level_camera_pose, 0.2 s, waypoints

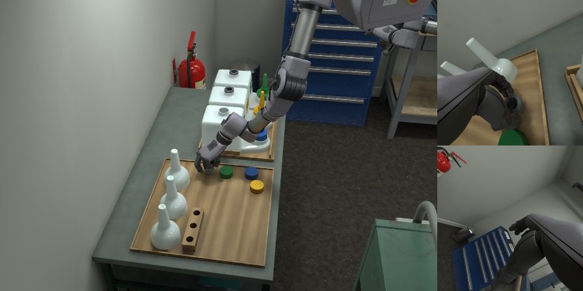R 695 904 1821, 10 77 63, -54 -49 68, 96, tips 15 -12 123, 26 105 124, 5 106 125, -16 106 122, -40 102 103. L -55 1189 1315, 0 100 0, 94 0 35, 52, tips 15 -13 124, 24 -80 125, 5 -80 125, -11 -40 66, -27 -38 59. Base. Camera 1234, -1 63 77, 100 1 0
R674726705510577563446451568096t500500500i500500500m500500500r500500500l500500500 L486797579500600500594500535052t500500500i500500500m500500500r500500500l500500500 B500500500

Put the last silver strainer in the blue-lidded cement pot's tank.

L486797579500600500594500535042t500495500i500505500m500504500r500500501l500499500
